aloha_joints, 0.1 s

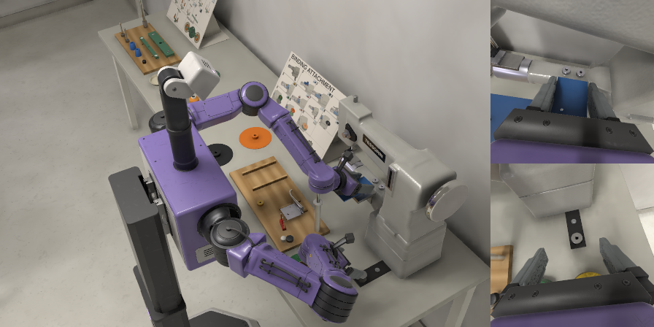R joints 92 64 47 130 -5 65 81, 454 -228 121, 64 3 -76, 5 -100 0, 94. L joints 96 3 61 85 14 82 87, 623 -37 228, 83 7 -56, 8 -100 0, 56. Torso joints 825. Base. Camera -204 -1096 1627, 26 67 -70, 91 -42 -6
[1.671, 0.052, 1.068, 1.485, 0.240, 1.438, 1.515, 0.59, 1.604, 1.110, 0.820, 2.269, -0.080, 1.130, 1.409, 1.00, 0.825, 0.000, 0.000, 0.000]

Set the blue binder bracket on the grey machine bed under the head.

[1.661, 0.047, 1.078, 1.440, 0.262, 1.412, 1.485, 0.49, 1.604, 1.110, 0.820, 2.270, -0.081, 1.131, 1.409, 1.00, 0.825, 0.000, 0.000, 0.000]
